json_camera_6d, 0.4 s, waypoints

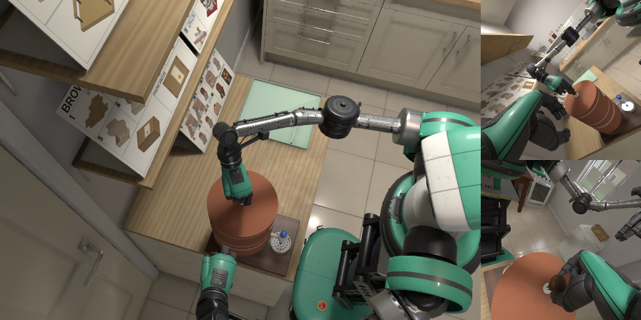R 8 103 1218, 1 43 90, 30 86 -41, 18, tips 15 24 124, 14 69 125, 7 45 63, -10 43 56, -22 42 51. L -42 263 1024, -11 15 98, -24 95 -17, 24, tips 15 -27 124, 23 -67 125, 6 -66 125, -10 -40 66, -22 -40 59. Base. Camera 1556, 0 -43 -90
{"right": {"position": [0.008, 0.103, 1.218], "rotation": [0.953, -0.278, 0.122, 0.303, 0.859, -0.412], "gripper": 0.018, "thumb": [0.015, 0.024, 0.124], "index": [0.014, 0.069, 0.125], "middle": [0.007, 0.045, 0.063], "ring": [-0.010, 0.043, 0.056], "little": [-0.022, 0.042, 0.051]}, "left": {"position": [-0.042, 0.263, 1.024], "rotation": [0.965, 0.256, 0.065, -0.242, 0.955, -0.173], "gripper": 0.024, "thumb": [0.015, -0.027, 0.124], "index": [0.023, -0.067, 0.125], "middle": [0.006, -0.066, 0.125], "ring": [-0.010, -0.040, 0.066], "little": [-0.022, -0.040, 0.059]}, "base": [0.000, 0.000, 0.000]}

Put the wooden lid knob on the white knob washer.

{"right": {"position": [0.008, 0.103, 1.222], "rotation": [0.953, -0.278, 0.122, 0.304, 0.859, -0.411], "gripper": 0.003, "thumb": [0.016, 0.044, 0.119], "index": [0.018, 0.049, 0.120], "middle": [0.007, 0.045, 0.063], "ring": [-0.010, 0.043, 0.056], "little": [-0.021, 0.041, 0.052]}, "left": {"position": [-0.042, 0.263, 1.024], "rotation": [0.964, 0.256, 0.065, -0.242, 0.955, -0.173], "gripper": 0.024, "thumb": [0.015, -0.028, 0.124], "index": [0.023, -0.067, 0.125], "middle": [0.006, -0.066, 0.125], "ring": [-0.010, -0.040, 0.066], "little": [-0.021, -0.040, 0.059]}, "base": [0.000, 0.000, 0.000]}
